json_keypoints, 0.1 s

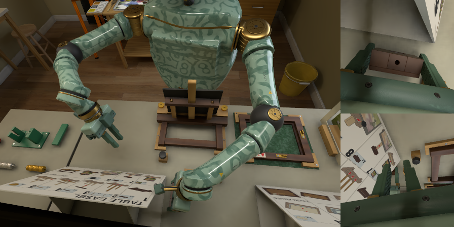R 563 -98 1017, 11 45 -89, -97 -15 -20, 24. L 635 130 882, 9 -37 -92, -97 -22 0, 79. Base. Camera 750 229 1584, -51 -28 -81, -38 92 -8
{"right": {"points": [549.3, -152.2, 1123.1, 584.2, -94.8, 1021.2, 542.0, -101.4, 1012.4]}, "left": {"points": [624.7, 175.2, 992.7, 586.9, 119.3, 881.8, 683.6, 141.4, 882.1]}, "base": [0.0, 0.0, 0.000]}

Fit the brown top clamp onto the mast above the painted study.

{"right": {"points": [549.4, -152.0, 1123.1, 584.2, -94.6, 1021.3, 542.1, -101.2, 1012.5]}, "left": {"points": [624.0, 174.9, 1004.0, 591.4, 120.2, 893.0, 678.4, 140.1, 893.5]}, "base": [0.0, 0.2, 0.000]}
